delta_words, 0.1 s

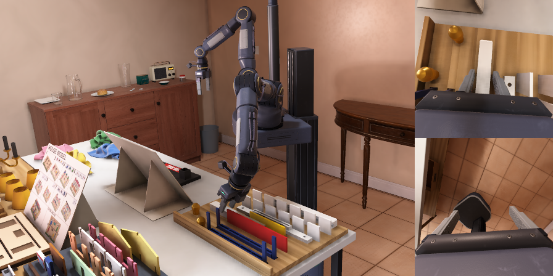R -49 440 2384, 0 100 0, 40 0 92, 110. L 24 686 1371, -31 86 40, 78 0 62, 39. Base. Camera 737, -2 29 96, 100 7 0

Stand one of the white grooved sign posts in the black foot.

R right 0 tipaway 0 L right 1 down 16 tipaway 0 B500500500
